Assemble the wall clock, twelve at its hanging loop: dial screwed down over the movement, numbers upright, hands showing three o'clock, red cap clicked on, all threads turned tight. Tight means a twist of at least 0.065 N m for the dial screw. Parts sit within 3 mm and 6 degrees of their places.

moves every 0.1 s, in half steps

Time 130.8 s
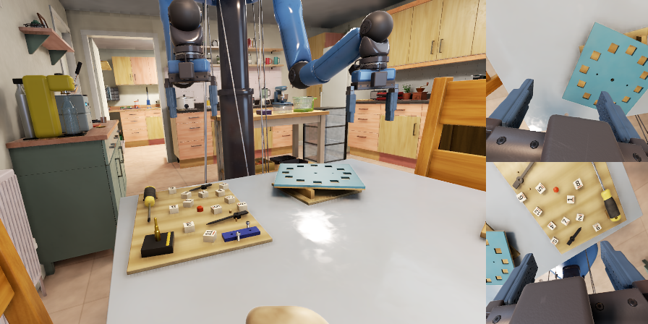C514 R474510418500600500400500504094e454477491 L591520428500600500400500504094e562482499

hold
B500501497
B501502487
B503505474
B505507462
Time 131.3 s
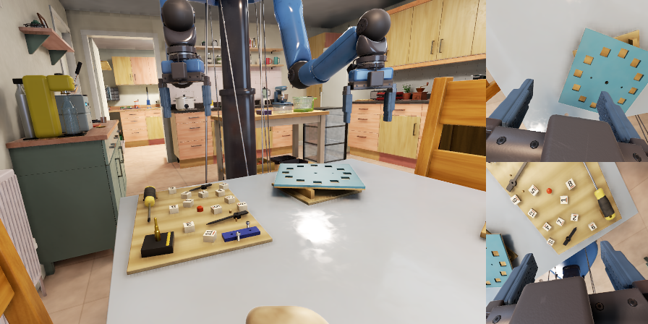C514 R468510419500600500400500510094e452477492 L586519423500600500400500510094e561482496

B506510452
B507511443
B507512435
B508513429
B509514426
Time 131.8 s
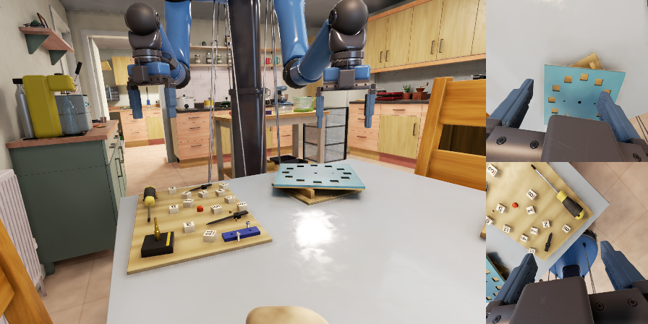C514 R444510424500600500406500533094e446477499 L560520400500600500406500533094e553482479

B509514424
B509514425
L500500500 B508514428
B508513434
B507511441
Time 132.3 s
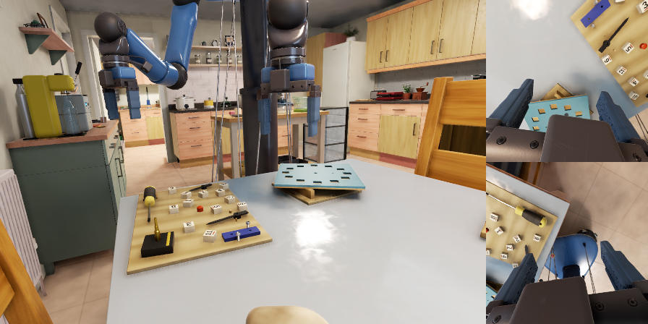C514 R419510438500600500418500557094e442477510 L524520383500600500418500557094e539482461

B506509450
B504507461
B503505472
B502503484
hold
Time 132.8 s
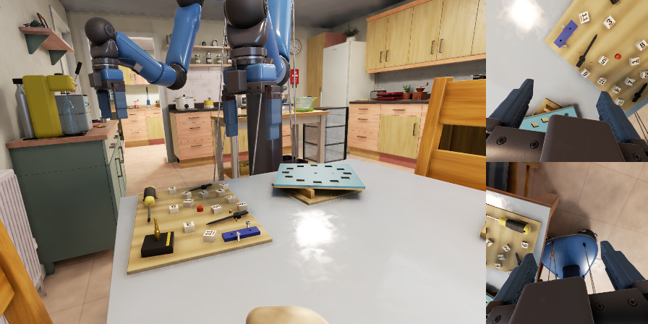C514 R410510445500600500425500566094e440477515 L508520380500600500425500566094e530482454

hold
hold
hold
hold
hold
R500506500e500506500 L500506500e500506500
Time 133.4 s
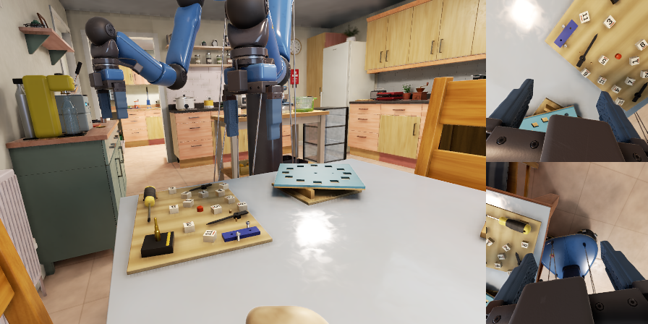C514 R410510445500600500425500566094e440477515 L508520380500600500425500566094e530482454

R500518500e500518500 L500518500e500518500
R500530500e500532500 L500532500e500532500
R500542500e500540502 L500542500e500540500
R500552500e501544504 L500550500e500542502
R500548502e500542502 L500548500e500542502
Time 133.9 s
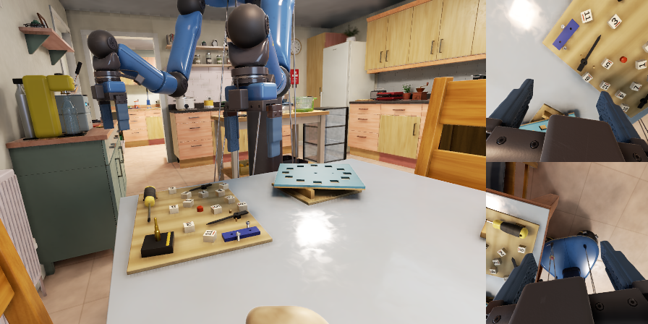C514 R410520445500600500425500566094e441485515 L508529380500600500425500566094e530490454

R500542502e500542502 L500544502e500542502
R500540500e500540500 L500540502e500540500
R500540500e500540500 L500538500e500540500
R500538500e500540500 L500538500e500540498
R500536500e500540500 L500538500e500540500
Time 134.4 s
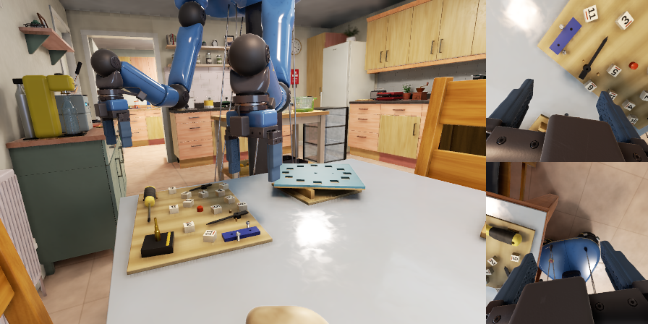C514 R410532445500600500425500566094e441497515 L508541380500600500425500566094e530502454

R500538500e500540500 L500538500e500540500
R500538500e500540500 L500538500e500540500
R500540500e500540500 L500538500e500540500
R500536500e500540498 L500536500e500540500
R500528500e499540496 L500528500e500540498
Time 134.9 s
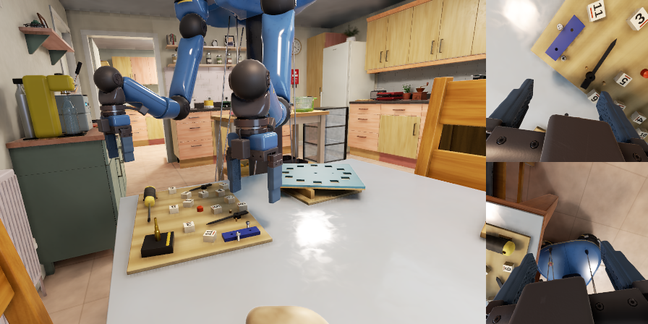C514 R410542445500600500425500566094e441508515 L508552380500600500425500566094e530513454

R500516500e499526496 L500516500e500528498
hold
hold
hold
hold
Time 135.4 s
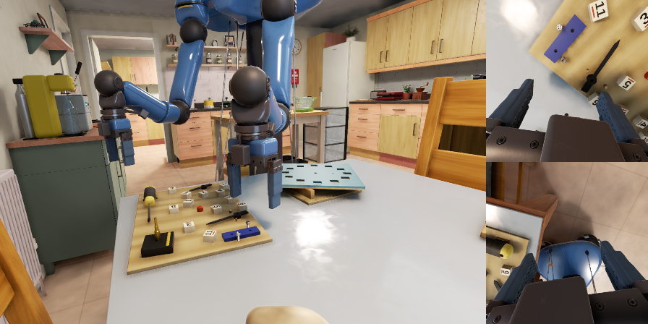C514 R410544445500600500425500566094e440511515 L508554380500600500425500566094e530516454

hold
L514484497496496501500
L531470492492492502460
L560472485492488502460
L586484480496484501460
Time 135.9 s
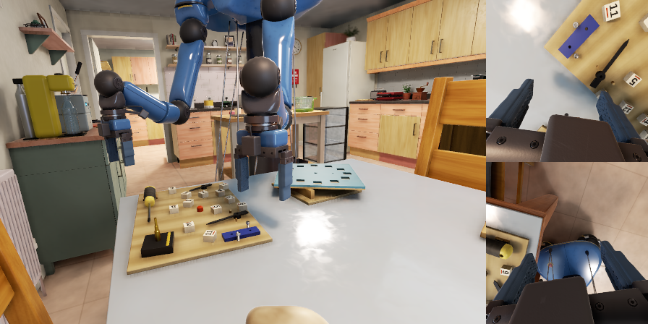C514 R410544445500600500425500566094e440511515 L515549378499600496421502562094e532517454

L599492477500484500500
L603498474502484498460
L603500476502482498466
L601500477502482500500
L601498477502482500500
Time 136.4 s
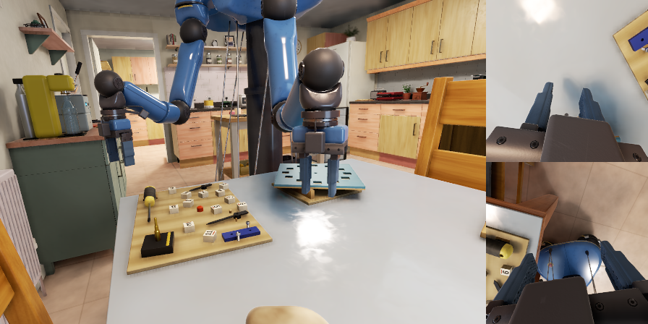C514 R410544445500600500425500566094e440511515 L543548371500600497412501548040e540515449

L601498477502484500500
L602500479504484499500
L602500479504482499500
L601500477502482498500
L601498477502482498500
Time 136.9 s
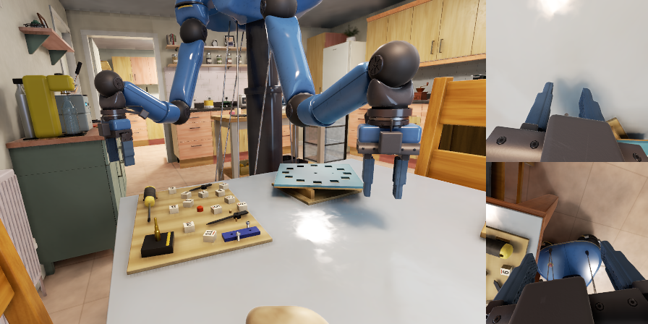C514 R410544445500600500425500566094e440511515 L571548365500600500406500533040e550510440

L601498477500484500500
L601498477500484500500
L601500477500482498500
L601500477500482498500
L599502477500484500500
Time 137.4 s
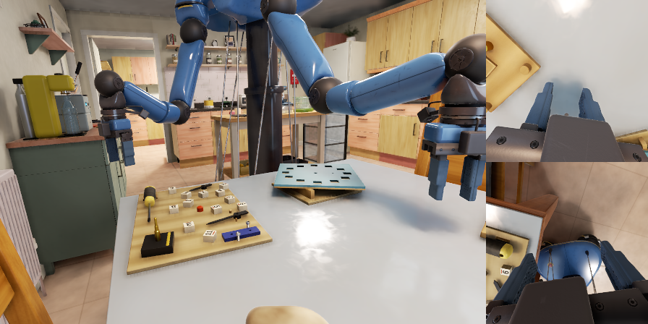C514 R410544445500600500425500566094e440511515 L599548359500600501402500517040e564500429

L591506477498484500500
L568514484498488498500
L541520491500492498500
L518514496
L504502497500498498500
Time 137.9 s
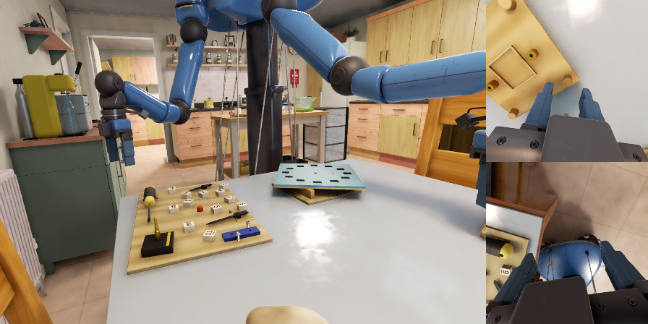C514 R410544445500600500425500566094e440511515 L615552355500600500400500508040e574489423

hold
hold
L500518500
L500534500
L498536500
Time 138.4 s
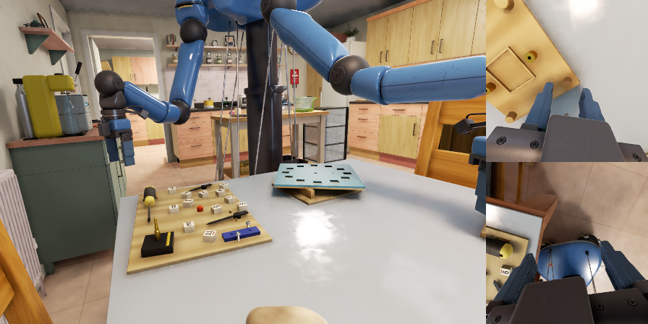C514 R410544445500600500425500566094e440511515 L615556355500600500400500507040e574489423

L498532500
L500530500
L500526500
L500514500
hold
